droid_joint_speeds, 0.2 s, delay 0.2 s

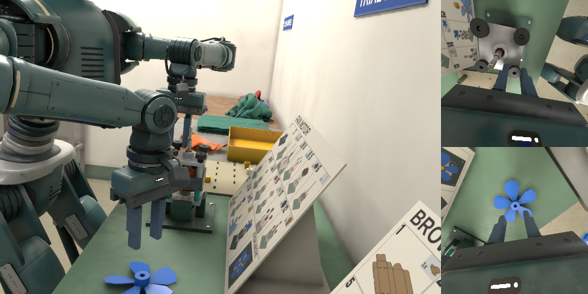R joints 89 76 -103 126 -99 78 -100, 346 -306 96, 1 1 -100, -48 -88 -1, 36. L joints 89 18 -87 120 -90 92 -167, 312 9 175, 0 0 -100, -100 -3 0, 25. Torso joints 379. Base. Camera 520 -864 421, -12 96 -27, 98 15 11

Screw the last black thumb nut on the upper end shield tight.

[0.00, 0.00, 0.00, 0.00, 0.00, 0.00, 0.00, 0.67, 0.00, 0.01, 0.00, 0.01, 0.00, 0.00, 0.01, 1.00, 0.000, 0.000, 0.000, 0.00]
